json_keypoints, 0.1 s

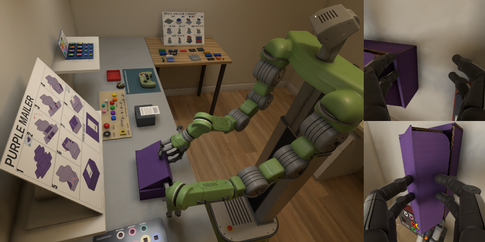R 591 -24 919, 59 -2 -81, -81 2 -59, 35, tips 18 -26 147, 18 25 147, -18 28 147, -18 -26 147. L 594 158 843, -1 -42 -91, 3 91 -42, 96, tips 18 55 147, 18 -56 146, -18 -56 147, -18 55 147. Base. Camera 752 622 1767, -23 -70 -68, -97 22 11
{"right": {"points": [520.7, -21.0, 1016.3, 613.4, -24.1, 935.4, 569.1, -23.1, 903.1], "thumb": [18.0, -25.5, 147.1], "index": [18.4, 25.3, 146.6], "middle": [-18.4, 28.2, 147.3], "ring": [-18.4, -25.6, 147.3]}, "left": {"points": [594.5, 208.1, 952.3, 595.1, 210.4, 819.1, 592.1, 105.4, 867.5], "thumb": [18.0, 55.2, 146.7], "index": [18.4, -56.4, 146.4], "middle": [-18.4, -55.8, 146.7], "ring": [-18.4, 55.1, 147.0]}, "base": [0.0, 0.0, 0.000]}

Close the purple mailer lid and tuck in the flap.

{"right": {"points": [517.7, -21.1, 1007.7, 607.0, -24.3, 925.2, 575.6, -23.5, 900.7], "thumb": [19.0, -22.0, 146.4], "index": [18.4, 22.9, 146.7], "middle": [-18.4, 25.2, 147.3], "ring": [-18.4, -21.6, 146.3]}, "left": {"points": [594.8, 207.2, 948.6, 594.5, 204.3, 818.5, 592.3, 112.4, 859.4], "thumb": [18.0, 55.3, 146.6], "index": [18.4, -51.0, 147.2], "middle": [-18.4, -54.1, 147.4], "ring": [-18.4, 55.4, 147.0]}, "base": [-0.1, 0.2, 0.000]}
